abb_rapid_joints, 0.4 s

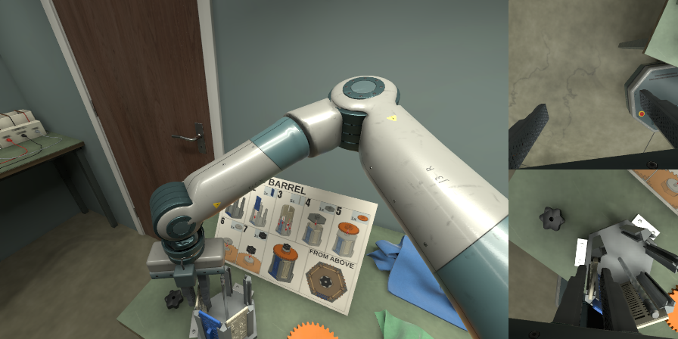R joints 106 1 -105 117 -82 69 -68, 398 96 131, 0 0 -100, 1 -100 0, 20. L joints 153 80 -120 111 -68 116 -147, 401 521 372, 0 0 -100, 0 -100 0, 128. Torso joints 678. Base. Camera 143 -4 624, 84 -7 -54, -8 -100 0
T_ROB_R: MoveAbsJ [106.4,0.6,-105.5,116.6,-81.8,69.2,-68.1], vmax, fine, tool0;
T_ROB_R: g_MoveTo 19.7;
T_ROB_L: MoveAbsJ [152.7,80.0,-120.4,111.1,-68.4,115.6,-146.8], vmax, fine, tool0;
T_ROB_L: g_MoveTo 128.0;
Set_torso [677.7];
Set_base [0.0,0.0,0.0];

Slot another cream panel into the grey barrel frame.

T_ROB_R: MoveAbsJ [107.2,0.9,-104.6,116.6,-80.6,69.8,-68.5], vmax, fine, tool0;
Set_base [0.0,0.1,0.0];
